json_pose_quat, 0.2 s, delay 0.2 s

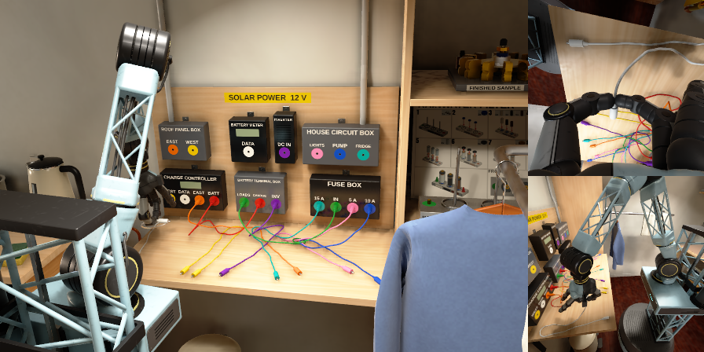R 548 181 119, 3 -15 -99, 97 24 -1, 0, tips 0 -14 158, 30 119 162, 0 8 161, -30 117 163. Base. Camera -755 -720 836, 87 34 -35, 35 -94 -5
{"arm": {"position": [0.548, 0.181, 0.119], "rotation": [0.057, 0.615, 0.785, -0.050], "gripper": 0.000, "thumb": [0.000, -0.014, 0.158], "index": [0.030, 0.119, 0.162], "middle": [0.000, 0.008, 0.161], "ring": [-0.030, 0.117, 0.163]}, "base": [0.000, 0.000, 0.000]}

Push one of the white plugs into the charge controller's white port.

{"arm": {"position": [0.570, 0.180, 0.122], "rotation": [0.062, 0.402, 0.913, -0.041], "thumb": [0.000, -0.010, 0.156], "index": [0.030, 0.120, 0.161], "middle": [0.000, 0.001, 0.157]}}
